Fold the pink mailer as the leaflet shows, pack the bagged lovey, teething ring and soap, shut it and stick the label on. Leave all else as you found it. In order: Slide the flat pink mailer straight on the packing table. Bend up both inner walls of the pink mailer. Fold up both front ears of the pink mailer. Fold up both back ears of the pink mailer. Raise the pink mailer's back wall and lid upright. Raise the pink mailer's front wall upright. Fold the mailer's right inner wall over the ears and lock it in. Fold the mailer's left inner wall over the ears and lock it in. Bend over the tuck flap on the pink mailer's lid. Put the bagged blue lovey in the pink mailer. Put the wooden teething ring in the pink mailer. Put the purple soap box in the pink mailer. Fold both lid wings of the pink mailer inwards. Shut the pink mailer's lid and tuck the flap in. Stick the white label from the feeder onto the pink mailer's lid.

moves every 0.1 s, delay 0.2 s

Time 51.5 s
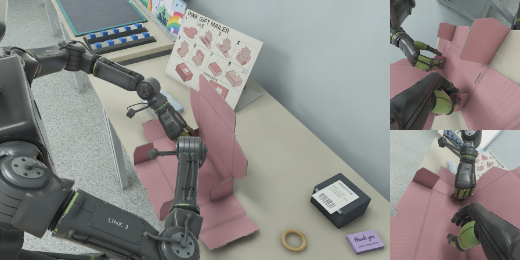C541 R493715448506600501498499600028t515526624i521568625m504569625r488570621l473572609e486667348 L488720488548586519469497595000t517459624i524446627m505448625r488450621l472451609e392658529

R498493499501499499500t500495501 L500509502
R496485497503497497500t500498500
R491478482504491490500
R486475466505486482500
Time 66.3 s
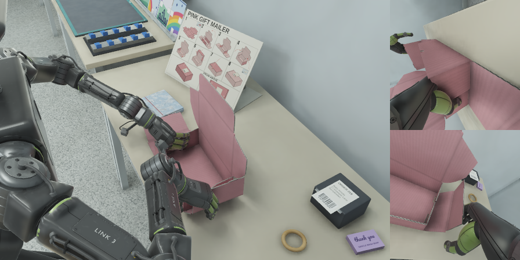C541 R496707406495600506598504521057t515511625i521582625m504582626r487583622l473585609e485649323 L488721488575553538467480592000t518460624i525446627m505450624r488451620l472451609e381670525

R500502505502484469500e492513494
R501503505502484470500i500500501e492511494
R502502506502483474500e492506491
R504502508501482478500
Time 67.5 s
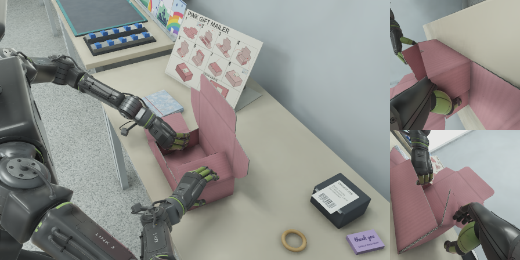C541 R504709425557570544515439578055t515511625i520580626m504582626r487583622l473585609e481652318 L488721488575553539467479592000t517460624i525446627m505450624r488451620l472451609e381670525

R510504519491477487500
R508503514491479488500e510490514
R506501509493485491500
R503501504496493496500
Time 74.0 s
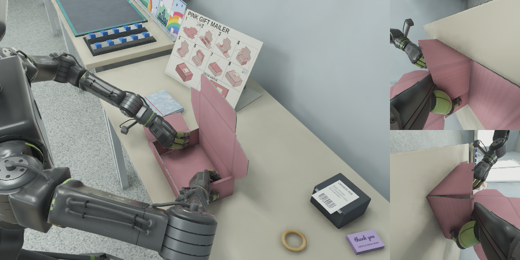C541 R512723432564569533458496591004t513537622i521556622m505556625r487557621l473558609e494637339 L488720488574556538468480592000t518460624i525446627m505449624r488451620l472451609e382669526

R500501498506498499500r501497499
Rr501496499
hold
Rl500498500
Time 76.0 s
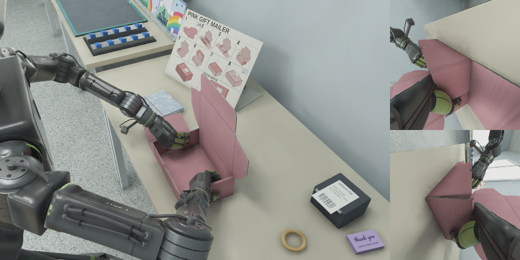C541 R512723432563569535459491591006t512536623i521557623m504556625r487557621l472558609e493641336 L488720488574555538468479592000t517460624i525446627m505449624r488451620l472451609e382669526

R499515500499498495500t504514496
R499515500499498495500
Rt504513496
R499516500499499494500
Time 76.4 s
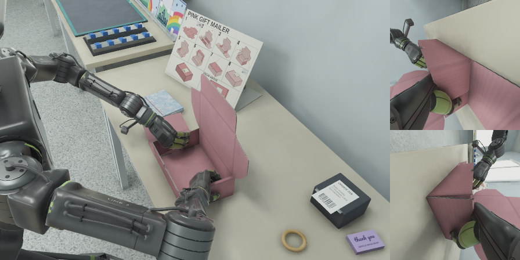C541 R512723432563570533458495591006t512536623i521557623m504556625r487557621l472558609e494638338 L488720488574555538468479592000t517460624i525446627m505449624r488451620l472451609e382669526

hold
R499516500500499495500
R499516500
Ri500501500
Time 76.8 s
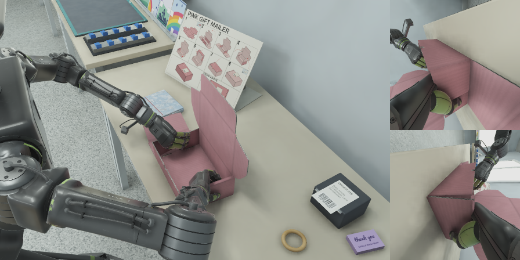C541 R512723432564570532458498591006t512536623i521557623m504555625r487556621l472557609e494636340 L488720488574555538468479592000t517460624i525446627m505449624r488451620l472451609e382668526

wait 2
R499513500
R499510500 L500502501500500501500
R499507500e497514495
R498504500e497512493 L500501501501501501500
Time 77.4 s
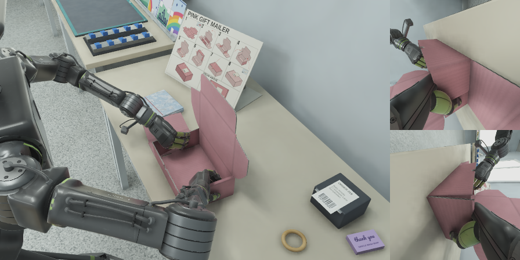C541 R512724432564570531458498591006t512536623i521558623m504555625r487556621l472557609e494636341 L488720488574556538468479592000t517460624i525446627m505449624r488451620l472451609e382669526

R498503500e497512494 L500500502501501502500
L500499502500500502500
hold
hold
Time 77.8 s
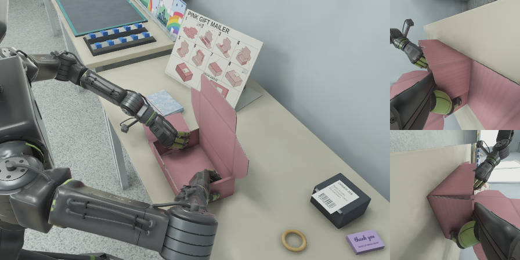C541 R512723432565569532457499590006t513536623i521558623m504556625r487556621l472557609e494637339 L488720489572558538469479593000t518460624i525446627m505449624r488451620l472451609e383667527

Rt503519493i500496499m500493497l500499500 L500500500
R498503500503499498500t505528487i499492497m500491495r501497499
R498502499504499498500
R499501499505499498500t505530486i500492497m501489495l500498500
R499501499505499499500r500497499
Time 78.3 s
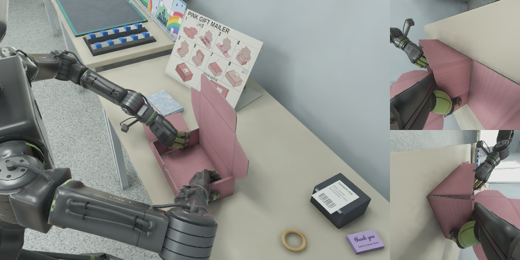C541 R512723432565569532457498590005t514536623i521556622m504555625r488556621l472557609e494637338 L488720489572558537469479593000t518460624i525446627m505449624r488451620l472451609e383667527

R499501498505499499500
R499501498506498499500i499493498l501497499
R499501498506498499500t504530486
R499502498505498499500i499494498l501497499
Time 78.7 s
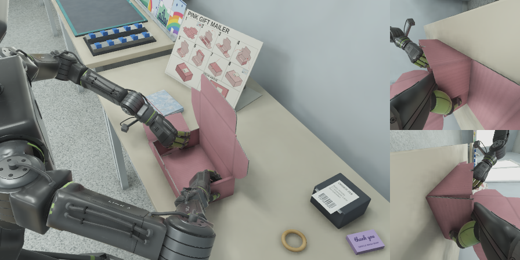C541 R512723432564569534458494591004t514536623i521555622m505555626r488557621l472557610e493640336 L488720489572558537469479593000t518460624i525446627m505449624r488451620l472451609e383667527

Ri500494497 Lt501471486i495519491m500506496r500501500
R499502498504498498500
Rr500496498
hold
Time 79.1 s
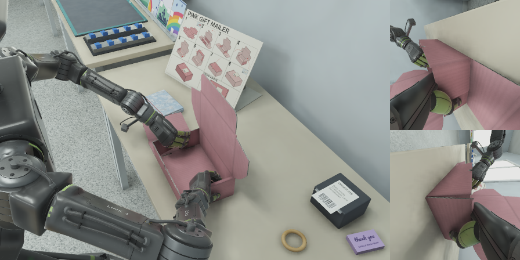C541 R512723431563569536458491590004t513536623i520555623m505555626r488557621l473557610e491642334 L488720489572558537469479593000t517459624i523446627m504449624r488451621l472451609e383667527

Rt504526488i500496498m499490495r500496499 Lt503472486i501520491r500502499
R498505500t503524490i500497499m499491496r501497499
R498508501t503522491i500498499
R498509501t504521492m501492496l500497499
R498510501t504520492r500498499
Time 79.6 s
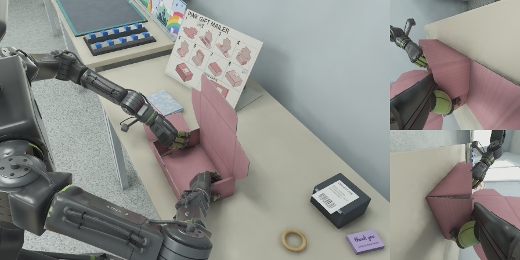C541 R512723431563569536458491591004t513536623i521555622m504555626r487557621l473557610e491642333 L488720489572558538469479593000t516459624i520446626m504448624r488451621l472451609e383667527

Rt504520493m500493497
Rt504519493i499499500
hold
Ri500499500
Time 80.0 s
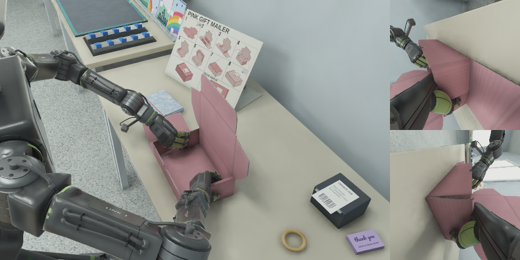C541 R512723431563569536458490590005t513535623i521555622m504555626r488557621l472557610e491643333 L488720489572558538469479593000t516459624i520446626m504449624r488451621l472451609e383667527

Rt504517495i500501500m501494497r500499500
R498512500502498496500t504515495m501495497
R498513501501498496500t504514496i500502501m501495498l501498499 Lt501472486i499519492
R498514501501498496500t504513496
R499514501501498495500t504512497 Li497518492m500506497
R499514500500499495500t504512497i500501500m500496498l500499500 Li494515494m500505498
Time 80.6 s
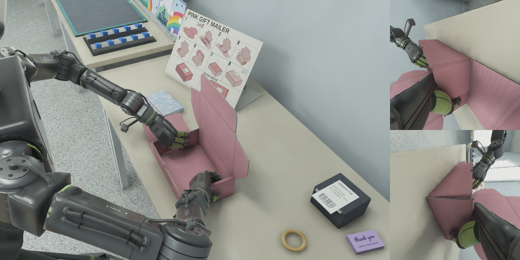C541 R512724432563569535458492590006t512535624i520557623m504555626r488557621l472557609e492642334 L488720489572558538469479593000t518459624i524446627m504449623r488452620l472451609e383667527

R498514500500499495500t504511497
R498514500499498495500
R499515500499499495500 Lt499473486i497519491
R499515500499499495500l501499500
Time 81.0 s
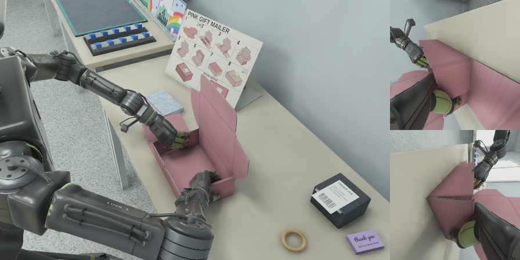C541 R512724432564569534458495591007t512534624i520558624m504555626r488556621l472557609e493641336 L488720488572558538469479593000t518458624i521445627m504449624r488452620l472451609e383667527

R499515500 Li495518492
Lt496470485i491511496m501502499
Rt504511497l500499500 Li495514494m501503498
Lt500473487i500521491m501507497r500502499
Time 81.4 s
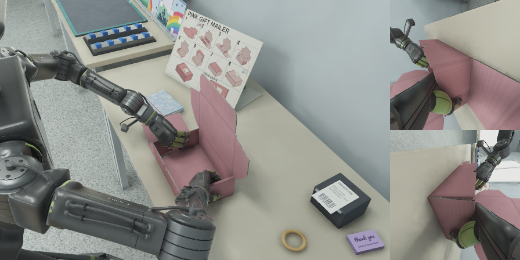C541 R512724432564570532457498590007t512534624i520558624m504554625r488556621l473556609e494639339 L488720489572558538469479593000t517459624i521446626m504449624r488452620l472451609e383667527

R499514499501499495500
Lt499474487i498520491m500507496
hold
R498513500501499496500t504516495i500498499m500495498r500499500 Lt499483493i501512496m500504498
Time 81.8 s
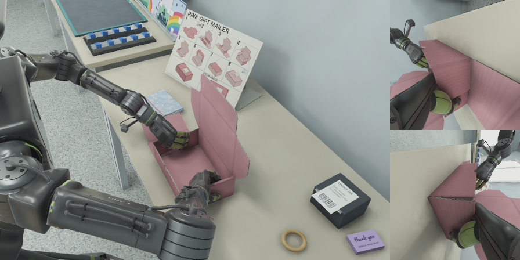C541 R512724432565569531458499591007t512534624i520558624m504554625r488556621l472555609e494638339 L488720488572558538469479593000t517458624i520445627m504448624r487452620l472451609e383667527

R498513500498499494500t505524491i500494498m500493497r500498499 Lt501497499i502503499m501501500r500501500
R498512500496499493500i500494498 Lt501502500i501498500m500498500r500498500l500498500
R498511501495499493500t506524490i500495498m501491496r500498499l500498499e502504511 L502499501t500503500i500496500m500496500r500496500l500496500
R498510501495499493500e501507509 L502496500t499507500i500488501m500492501r500488501l500491500
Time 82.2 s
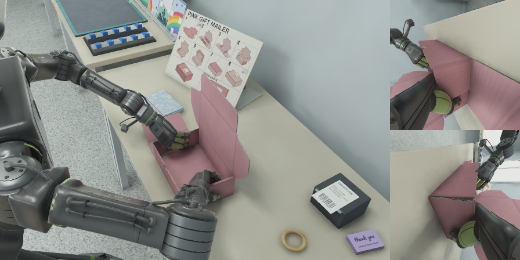C541 R512724432566569529458503591005t512535624i521555623m503554625r488555621l473555609e495637341 L488720488572558538469479593000t517460624i521445627m504448624r487452620l472451609e383667527

R498509500495499493500 L501491498t498522500i500481499m500484501r500477501l500477500
R497509500496499494500 L501484498t498526501i500480499m500474501r500475501l498472501
R497509500498500496500 L501476498t499519500i500485498m500480500l500478500
L500472498m500488500r500489500l501488499
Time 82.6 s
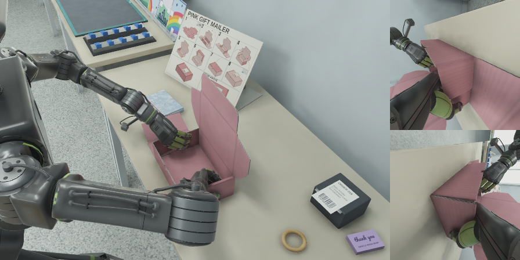C541 R512725432570568523457513590004t513536623i521556623m504554625r488554620l473553608e496633346 L488718488572558538469479593028t516475624i520429626m504434625r487433622l471433610e383666527

R498508499 L499474498r500494500
L497476499m500499500
L495473501
L493472504494497500500
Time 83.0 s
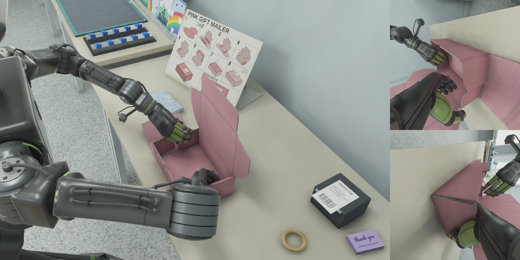C541 R512725432571567522458515590004t513535623i521555622m504554625r488554620l473553608e496632348 L488706487572558538469479593056t515488624i520418625m504418625r487418622l472416609e383662529

L491478510479491503500
L490484514467485505500
L489488517464483505500
L488490516467482505500
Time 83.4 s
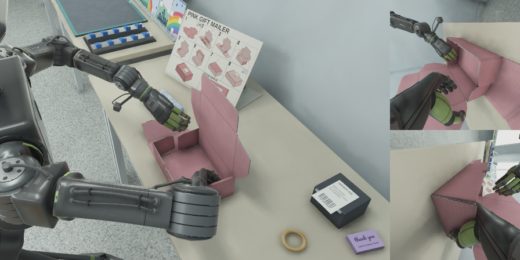C541 R512725432571567522458515590004t513535623i521555622m504554625r488554620l473553608e496632348 L484696490567567531461497592056t515488624i520418625m504418625r487418622l472416609e379656533

L488492515470482505500
L487494513475481505500
L486497512481479506500
L485499510485478508500
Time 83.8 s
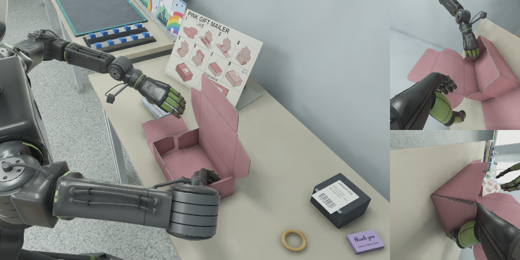C541 R512725432571567522458515590004t513535623i521555622m504554625r488554620l473553608e496632348 L478693496555583510436534569056t515488624i520418625m504418625r487418622l472416609e368652534

L484500508488476512500
L482500507489473515500
L481501507489471517500
L481503506490470519500
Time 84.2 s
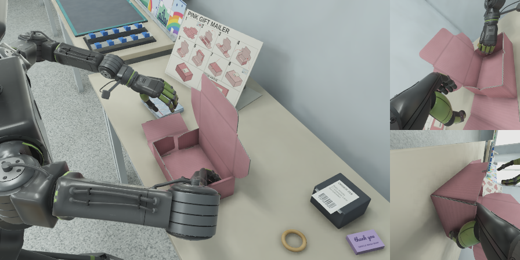C541 R512725432571567522458515590004t513535623i521555622m504554625r488554620l473553608e496632348 L471693501539592508413534534056t515488624i520418625m504418625r487418622l472416609e361653533

L481504506490468520500
L481505507490468521500
L481507508489468522500
L483508509489468522500
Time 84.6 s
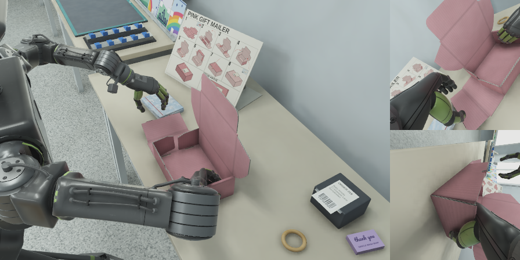C541 R512725432571567522458515590004t513535623i521555622m504554625r488554620l473553608e496632348 L461695504508600504401509486056t515488624i520418625m504418625r487418622l472416609e363656533

L486510511489468520500e522505498
L488513513489468518500
L491517516489468515500
L494524518489468511500
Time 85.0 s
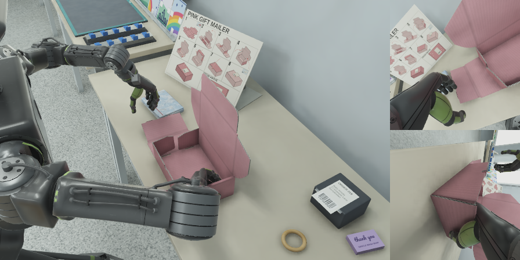C541 R512725432571567522458515590004t513535623i521555622m504554625r488554620l473553608e496632348 L452699508480597484422475443056t515488624i520418625m504418625r487418622l472416609e372659532

L495535520489467508500
L496535518491472505500
L499519509495485502500
L500504502499496501500
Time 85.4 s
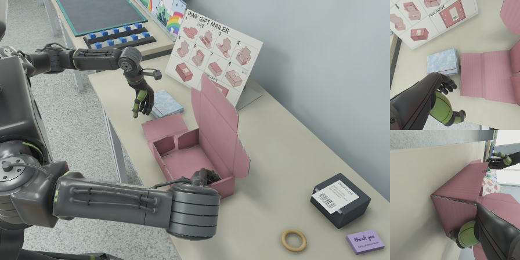C541 R512725432571567522458515590004t513535623i521555622m504554625r488554620l473553608e496632348 L450711515480588457463452420056t515488624i520418625m504418625r487418622l472416609e374663530

hold
hold
L500513496497500501500
L501524492494499502500
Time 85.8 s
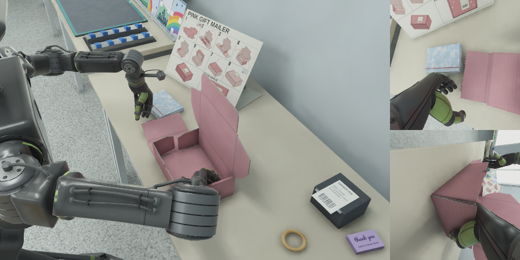C541 R512725432571567522458515590004t513535623i521555622m504554625r488554620l473553608e496632348 L450714517483586453470450419056t515488624i520418625m504418625r487418622l472416609e374665529

L504519486495499502500
L508507482
L510501478
L511498477
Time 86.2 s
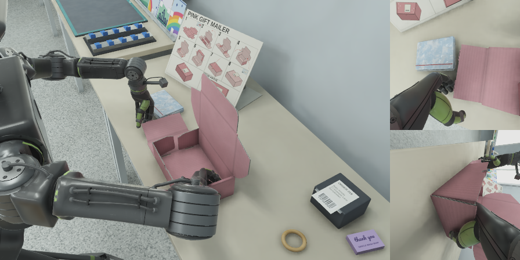C541 R512725432571567522458515590004t513535623i521555622m504554625r488554620l473553608e496632348 L451721512481583447472444422056t515488624i520418625m504418625r487418622l472416609e375668527

L510497479i501501501
L508497482
L507495486
L505491488
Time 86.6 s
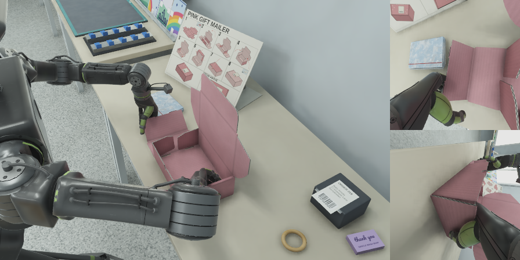C541 R512725432571567522458515590004t513535623i521555622m504554625r488554620l473553608e496632348 L455721503481583448472444422056t515488624i521417625m504418625r487418622l472416609e380672524

L504484491e507496502
L504478493e508493504
L503478493501503498500
L503480491504507495500
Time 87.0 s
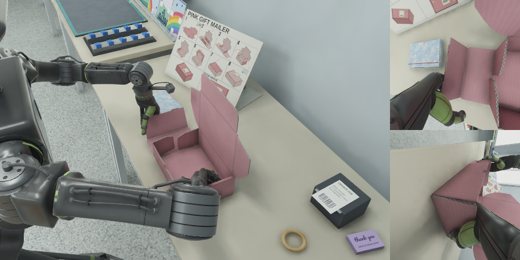C541 R512725432571567522458515590004t513535623i521555622m504554625r488554620l473553608e496632348 L457715499481583448472444422056t515488624i521418626m504418625r487418622l472416609e384672524

L502483490510515490500i500501499
L502485488515522485500
L501488488518525483500
L500492489519525482500
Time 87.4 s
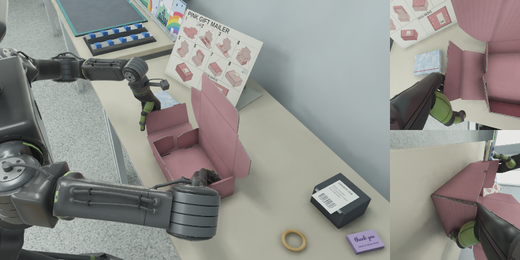C541 R512725432571567522458515590004t513535623i521555622m504554625r488554620l473553608e496632348 L458708495483590460453457423056t515488624i521418625m504418625r487418622l472416609e385669525

L500496492520523481500
L500500493520520481500i501500500
L501501494521517481500
L502502495522516480500
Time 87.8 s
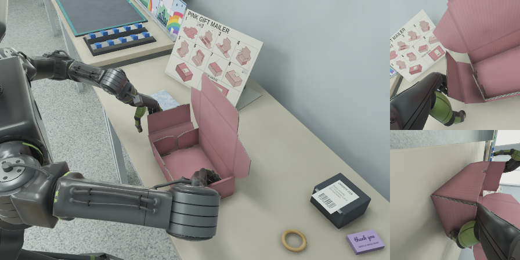C541 R512725432571567522458515590004t513535623i521555622m504554625r488554620l473553608e496632348 L459706493502600492421497439056t515488624i521418625m504418625r487418622l472416609e378668527

L503502497522516479500i501500501
L504502498521516479500e477499499
L505502498519517482500
L507503498517518485500
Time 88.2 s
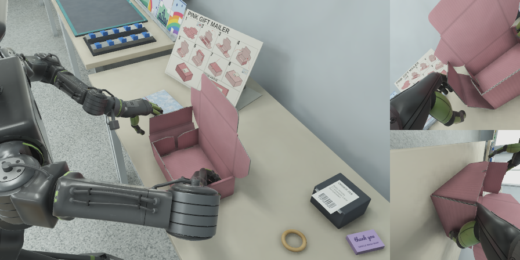C541 R512725432571567522458515590004t513535623i521555622m504554625r488554620l473553608e496632348 L461707492533592520414538465056t515488624i522418625m504418625r487418622l472416609e368669527

L510502497513519489500i500499500
L514501495510521493500
L523500491508523495500
L530500488508524497500
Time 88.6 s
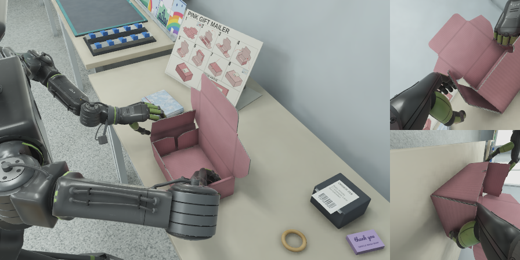C541 R512725432571567522458515590004t513535623i521555622m504554625r488554620l473553608e496632348 L465707491558577527420560500056t515488624i521418626m504418625r487418622l472416609e361667527

L533503489512525497500
L531506492516525497500i500499499e521501501
L528506493518525497500e521501500
L525505494518526498500i501498500
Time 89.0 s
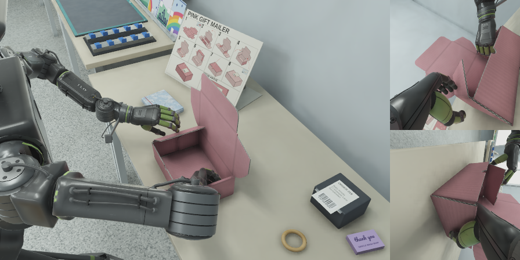C541 R512725432571567522458515590004t513535623i521555622m504554625r488554620l473553608e496632348 L478707487570570516430561538055t515488624i521419626m504418625r487418622l472416609e365666528

L521505496518526499500
L515504498516523500500
L508503499510514500500
hold
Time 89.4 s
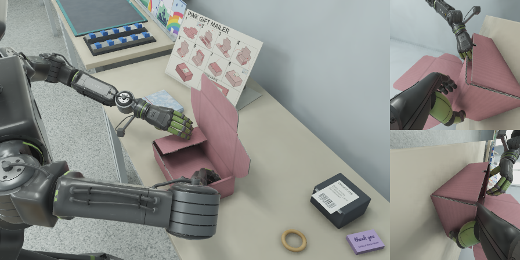C541 R512725432571567522458515590004t513535623i521555622m504554625r488554620l473553608e496632349 L489709485576564506455547576057t515488624i521416625m504418625r487418622l472416609e373669526

L500500499
Li501501500
L500500499501501501500t500495500i501505500m500505500r500505500l500506500
L500502498503501502500i500505500
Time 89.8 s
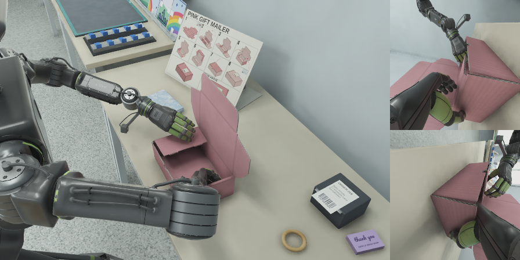C541 R512725432571567522458515590004t513535623i521555622m504554625r488554620l473553608e496632349 L490709485577564503461543582057t515488624i521416625m504418625r487418622l472416609e374672524

L500505498506500503500t500495500i500505500m500505500r500505500l500505500e510483510
L501507497507500504500t500501500i500505500m500505500r500505500l500506500e518471515
L500506498507501504500i501500500m500505500r500505500e522464516
L499505494507502503500m500505500r500505500l501505500e509491504
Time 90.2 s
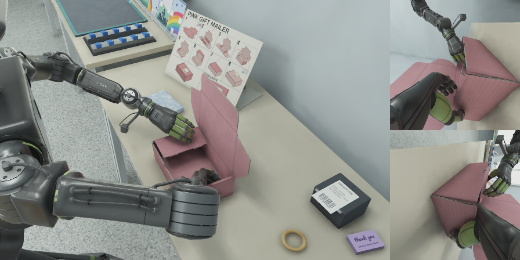C541 R512725432571567522458515590004t513535623i521555622m504554625r488554620l473553608e496632349 L490711484575566507460536584050t514486624i520419625m504423625r487423622l472422609e377668527

L499509498508501504500m500505500r500505500l501505500e491526489
L498512504508498505500m500505500r500505500l500505500e487534484
L498510506506498504500m500505500r500505500l500505500e492519490
L499507504t501491500i500504500m500502499r500499500l500497500e497507496
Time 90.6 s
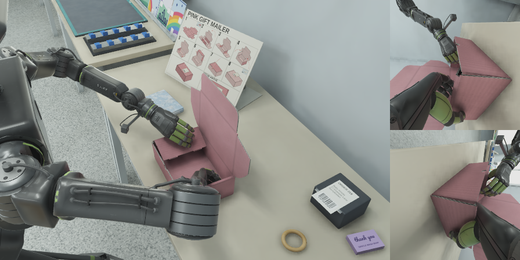C541 R512725432571567522458515590004t513535623i521555622m504554625r488554620l473553608e496632349 L490714484572568513460525588050t514488624i521418625m504429626r487430622l473429609e380665529

L499507502e499502499
L498506503e499499500
L498505503e499498501
L498504503e499498501
